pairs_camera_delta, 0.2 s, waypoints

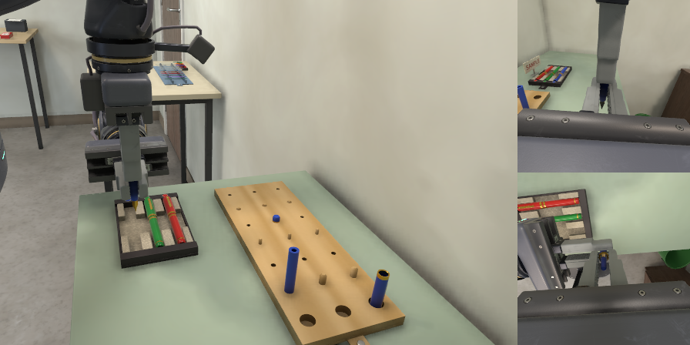R -157 -7 484, -6 90 43, 35 42 -84, 13. L -158 20 494, 35 42 -83, -93 10 -34, 10. Base. Camera 374, 6 -90 -43

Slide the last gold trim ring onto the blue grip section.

R: position x=+0 y=+0 z=+0 rotation rx=+0.1 ry=+0.2 rz=-0.1 grip=+13 | L: position x=+0 y=+0 z=+0 rotation rx=+0.0 ry=+0.1 rz=-0.3 grip=-10 | base forward=+0 left=+0 turn_left=+0.0
